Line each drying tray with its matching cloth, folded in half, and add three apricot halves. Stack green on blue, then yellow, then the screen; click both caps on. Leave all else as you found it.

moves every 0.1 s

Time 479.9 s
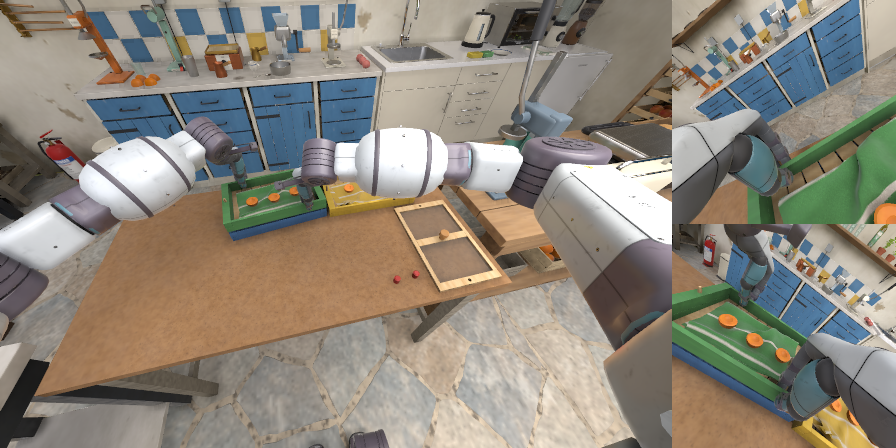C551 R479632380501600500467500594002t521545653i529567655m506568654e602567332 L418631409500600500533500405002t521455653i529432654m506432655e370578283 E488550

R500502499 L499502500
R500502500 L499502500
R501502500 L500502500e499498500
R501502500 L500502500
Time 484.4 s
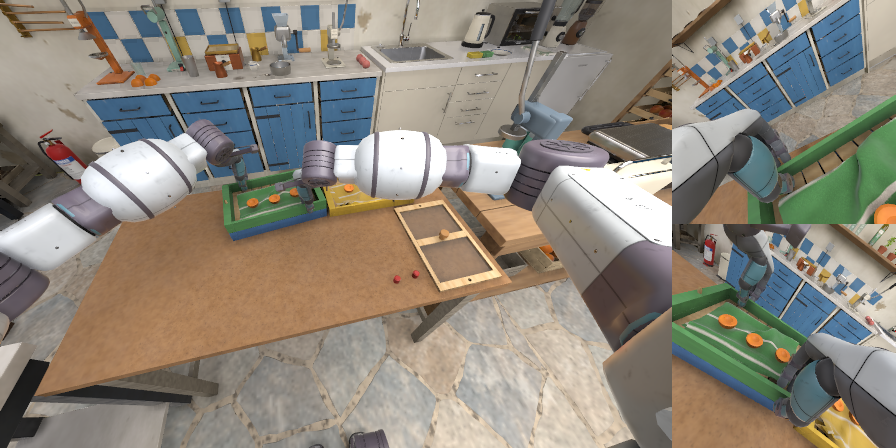C551 R479633380501600499467501594022t521535653i529578655m506577655e601569332 L418633410500600500533500405022t521464653i530422654m506422655e370579283 E488550

Rm500506500 Lt500503500
Rt500499500i500502500
Rt500501500
Rt500501500
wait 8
R500501499
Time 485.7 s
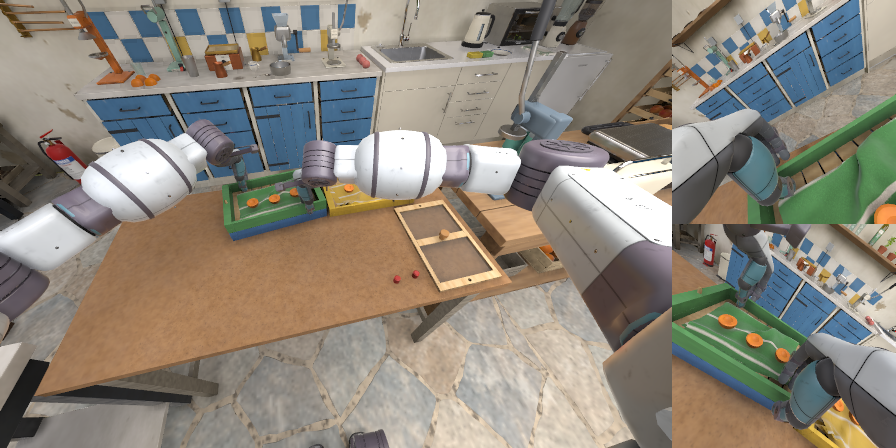C551 R479633380501600499467501594030t522533653i530584654m506583655e601569332 L418633409500600500533500405030t521468653i530417654m506417655e370579283 E488550

R501500499
R501495499501500500500 L500496499
R501489499 L500490499
R501485499 L501484500
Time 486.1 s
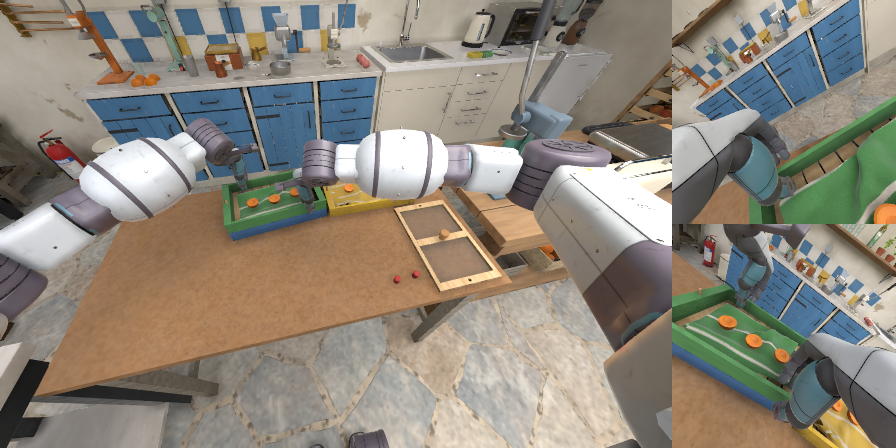C551 R479631379501600500467500594030t522533653i530584654m506583655e602568332 L418631409500600500533500405030t521468653i530417654m506417655e370578283 E488550

R503483500 L503483501
R507481502500501501500 L509482502
R513481503 L515482504500501500500
R521483504e518487495 L522483507
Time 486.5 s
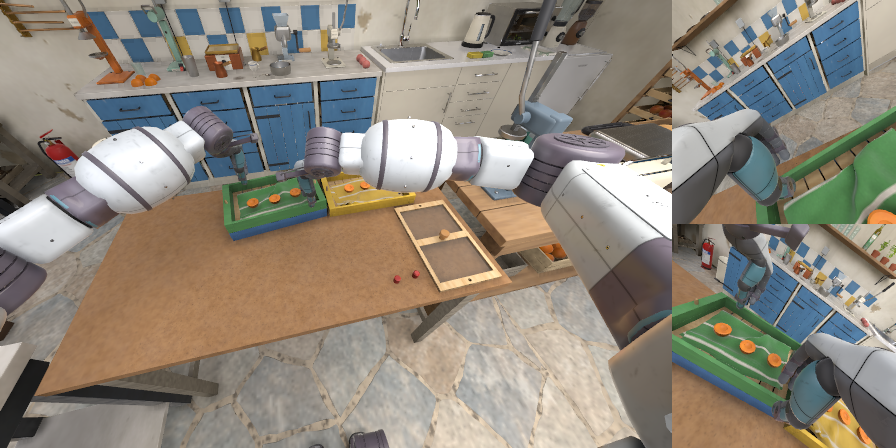C551 R482624380500600501468499595030t522533653i530584654m506583655e605565332 L422624410500600500532500405030t521468653i530417654m506416655e371576285 E488550

R528486506500501500500e523487492 L528487509500501500500e514494516
R535492508500502500500e528490488 L537492511500502500500e519496520
R540497509500502500500e531494484 L542495513e524498522
R544500509499502500500e533495482 L547501513500502500500e529502523
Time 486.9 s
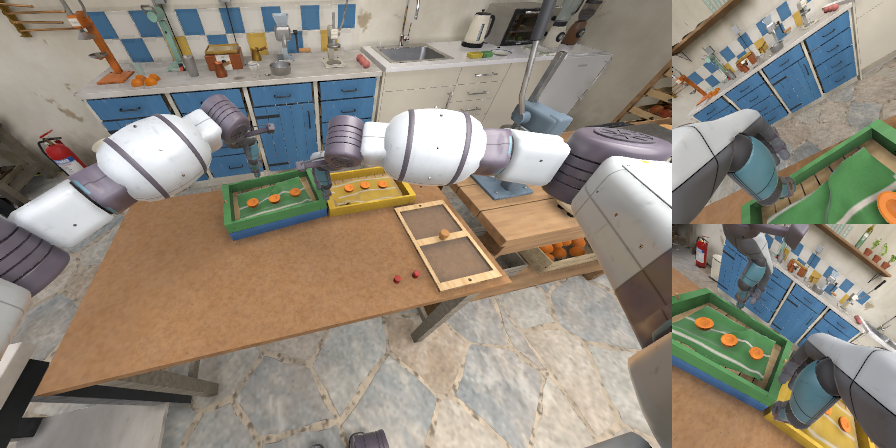C551 R495620383500600501470499595030t522533653i530584654m506583655e616561327 L435620414500600500530500405030t521468653i530417654m506416655e378574292 E488550

R545500510499502500500e533495480 L547501514500502500500e530501523
R545501510500503500500e532495479 L547501514500503500500e532500523
R544502509e531495479 L547501514e533500522
R544500509500502500500e530494478 L547500514501502500500
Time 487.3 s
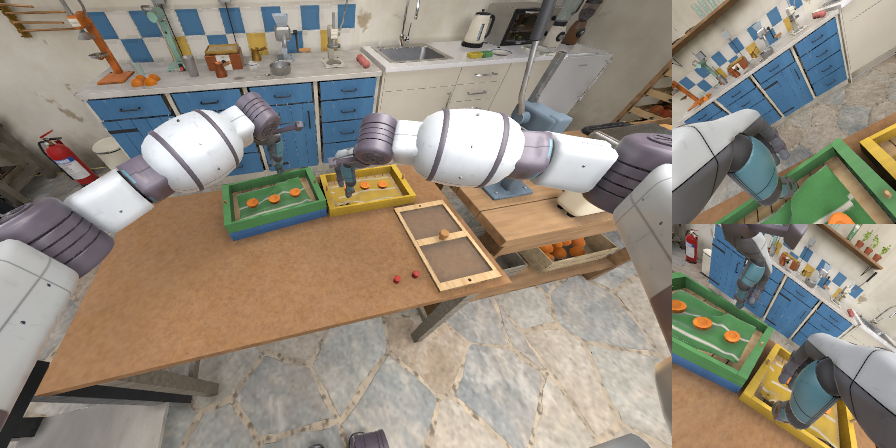C551 R512621386500600501473499596030t522533653i530584654m506583655e629559319 L454621419500600500527500404030t521468653i530417654m506416655e391575301 E488550

R545501510500502500500e529494478 L547501514501502500500
R545501510500503500500e528494477 L547500514500502500500
R545501510500503500500e526494477 L548500514500502500500
R545500510500502500500e524493477 L547500514501502500500
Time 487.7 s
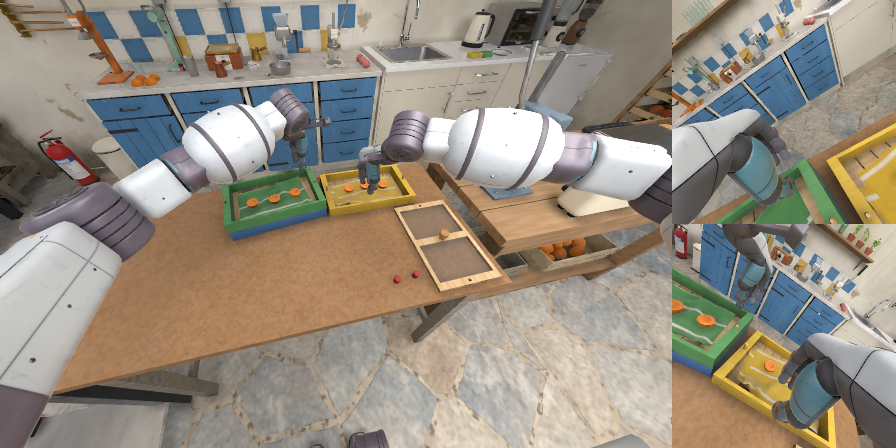C551 R530621390500600501476499597030t522533653i530584654m506583655e640557309 L473621425500600500525500403030t521468653i530417654m506416655e405574309 E488550

R545501509500502500500 L547502514501503501500
R544501509500502500500 L546501514
R542503509500502500500 L544502513500502500500
R536508508500502500500 L536507511
